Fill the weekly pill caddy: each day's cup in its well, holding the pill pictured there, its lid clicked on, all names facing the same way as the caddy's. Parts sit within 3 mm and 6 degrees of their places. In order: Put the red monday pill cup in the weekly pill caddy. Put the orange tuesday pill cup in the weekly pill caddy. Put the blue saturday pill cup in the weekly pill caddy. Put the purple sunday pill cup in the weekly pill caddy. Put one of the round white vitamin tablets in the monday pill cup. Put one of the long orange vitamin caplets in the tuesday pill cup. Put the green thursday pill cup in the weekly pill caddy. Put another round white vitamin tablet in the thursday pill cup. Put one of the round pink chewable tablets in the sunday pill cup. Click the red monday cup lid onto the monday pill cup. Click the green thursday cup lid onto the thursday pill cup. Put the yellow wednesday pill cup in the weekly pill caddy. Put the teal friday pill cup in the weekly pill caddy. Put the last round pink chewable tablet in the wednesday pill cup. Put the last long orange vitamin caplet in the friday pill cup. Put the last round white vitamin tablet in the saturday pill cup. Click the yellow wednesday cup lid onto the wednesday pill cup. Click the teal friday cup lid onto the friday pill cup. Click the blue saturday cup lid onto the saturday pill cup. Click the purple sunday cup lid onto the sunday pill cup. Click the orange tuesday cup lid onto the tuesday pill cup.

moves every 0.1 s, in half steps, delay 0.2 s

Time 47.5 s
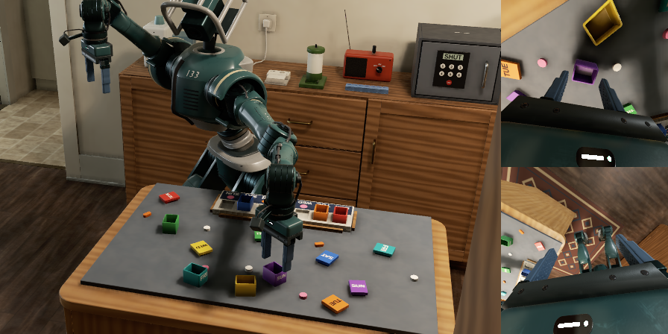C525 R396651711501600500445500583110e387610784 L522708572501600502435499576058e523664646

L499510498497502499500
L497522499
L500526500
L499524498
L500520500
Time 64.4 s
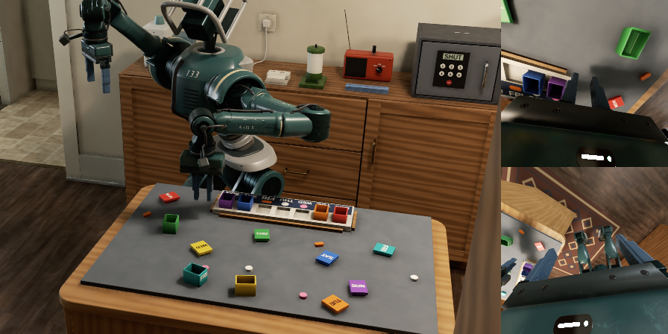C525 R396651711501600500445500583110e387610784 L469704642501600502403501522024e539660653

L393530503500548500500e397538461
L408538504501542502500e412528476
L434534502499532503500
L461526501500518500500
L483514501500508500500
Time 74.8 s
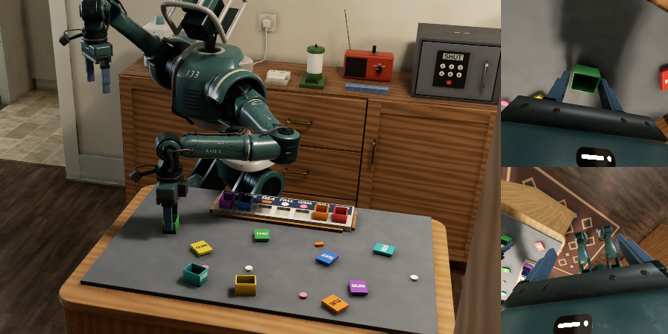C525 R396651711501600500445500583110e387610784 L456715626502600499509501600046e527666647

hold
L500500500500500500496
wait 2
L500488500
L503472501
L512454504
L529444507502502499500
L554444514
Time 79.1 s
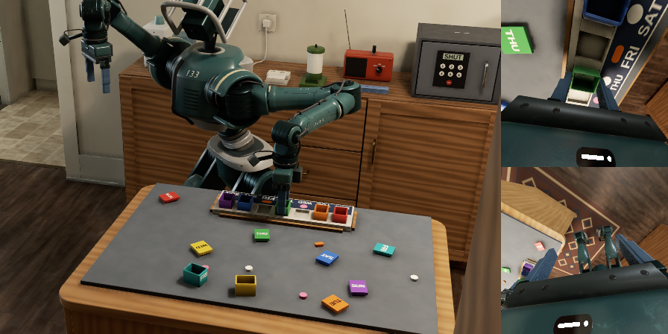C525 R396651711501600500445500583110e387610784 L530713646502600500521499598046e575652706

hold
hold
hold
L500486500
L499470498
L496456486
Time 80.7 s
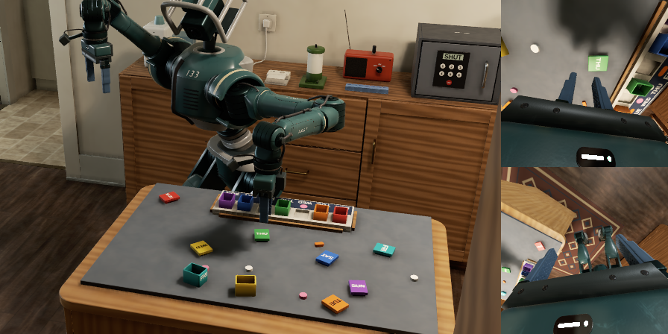C525 R396651711501600500445500583110e387610784 L515702603501600501522499598030e555654666

L468552407
L478542431
L489528457
L495514478
hold
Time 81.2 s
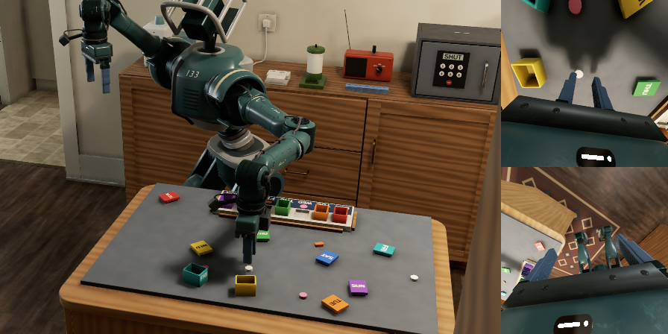C525 R396651711501600500445500583110e387610784 L507714582501600501522499597030e536662651

hold
hold
L504510500
L506520500
L504522498
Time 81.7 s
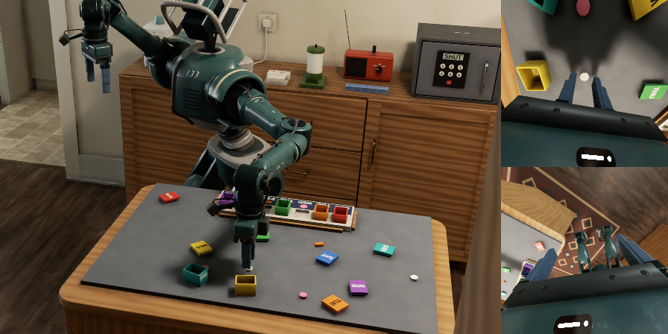C525 R396651711501600500445500583110e387610784 L507716581502600500522500598030e535662651

L500516500500498500500
L498510501
L500504500
hold
L500500500500500500484
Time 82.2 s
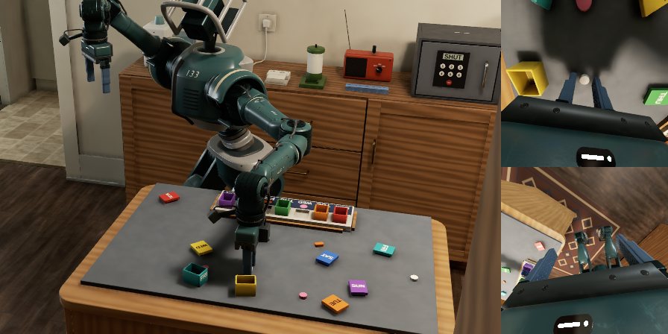C525 R396651711501600500445500583110e387610784 L507719581502600500521500598030e535662651

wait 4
L500500500500500500497
hold
hold
L500486500
L501470502
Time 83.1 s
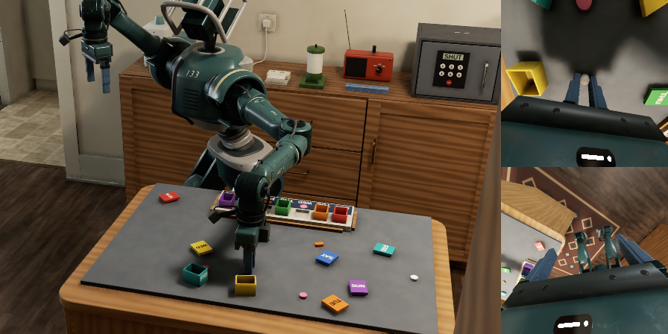C525 R396651711501600500445500583110e387610784 L507719581502600500521500598017e535662651

L505454513
L510444530
L521446556
L528452582
L533472601e585472573
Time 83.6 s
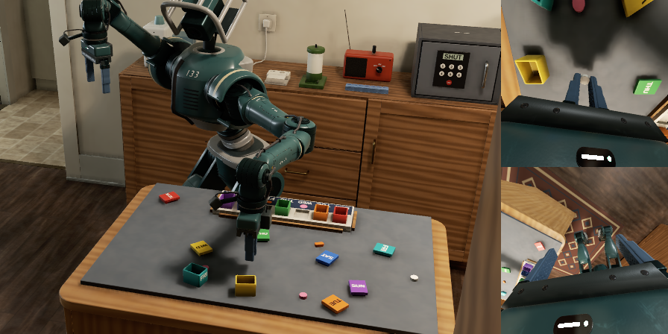C525 R396651711501600500445500583110e387610784 L509708586502600500521500598017e542658655

L539490614e582472583
L540500618e579476595
L539500620
L539502620
L538504616
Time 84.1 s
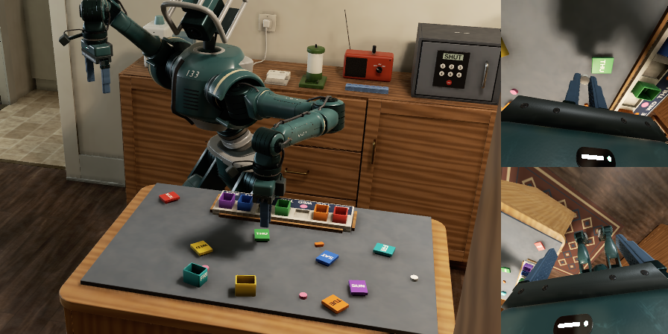C525 R396651711501600500445500583110e387610784 L519703614502600499521500598017e564651679

L535508605
L530512594
L521514567
L513514542
L506510519
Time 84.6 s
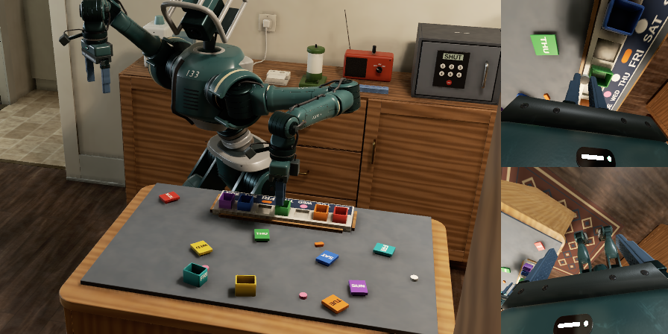C525 R396651711501600500445500583110e387610784 L528704643501600499521500598017e574649704

L502504506
hold
hold
L500502500
L500504500
L502508499
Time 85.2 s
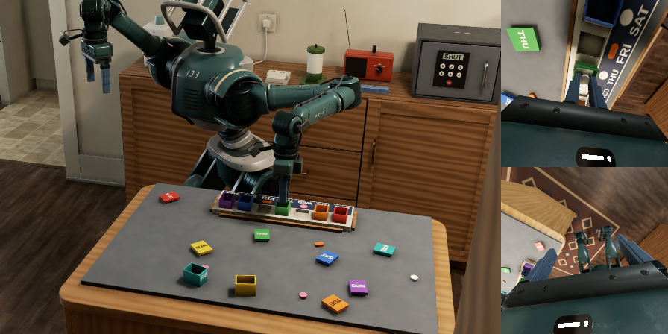C525 R396651711501600500445500583110e387610784 L530706646501600500521500598017e574649707

L502510499
L500510500e503510501
L500510500
L500510500
L500510500
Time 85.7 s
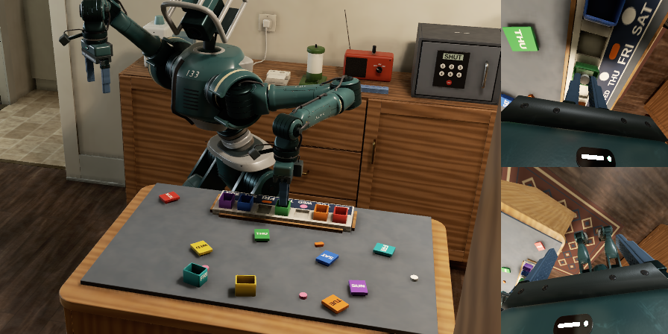C525 R396651711501600500445500583110e387610784 L530708646501600500521500598017e574650706

L500510500
L500510500
L500510500
L500510500
L500508500
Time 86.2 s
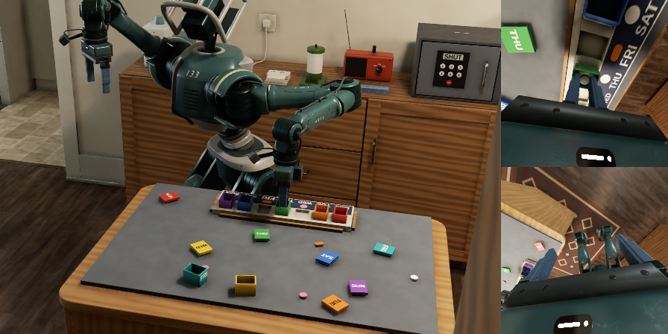C525 R396651711501600500445500583110e387610784 L530711646501600500521500598017e574650706

L498508501
L498508501
L500504500
hold
hold
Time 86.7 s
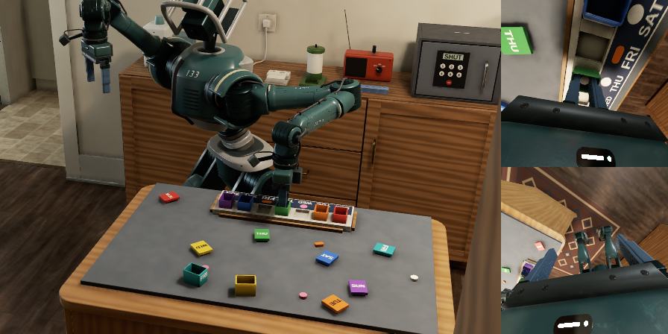C525 R396651711501600500445500583110e387610784 L530713646501600500521500598017e574651706

L500500500500500500504
hold
L500500500500500500494
hold
hold
hold
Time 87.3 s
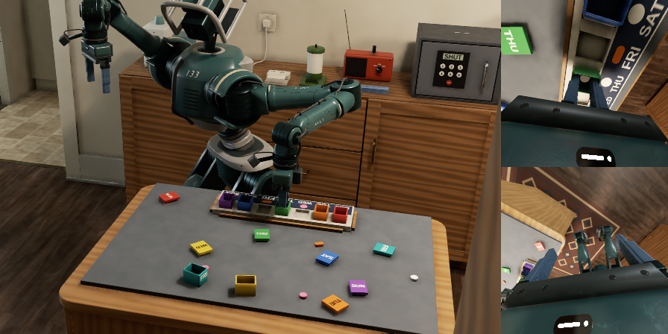C525 R396651711501600500445500583110e387610784 L530713646501600500521500598014e574651706

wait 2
L500488500
L500474500
L500466500
L499468498
L491480489500496500500
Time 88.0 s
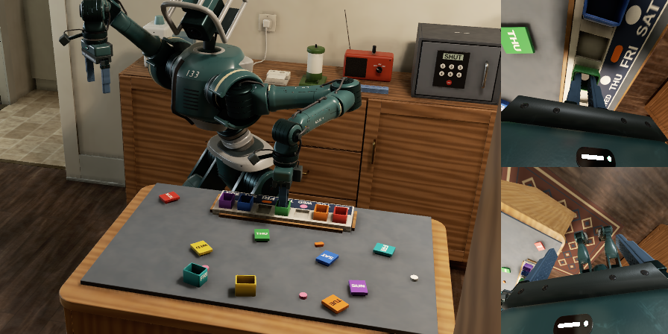C525 R396651711501600500445500583110e387610784 L530710646501600500521500598014e574649706

L481492475500492500516
L465498452500486500500e486506436
L451500429500480500500
L438500413500474500500
L433500407499472498500
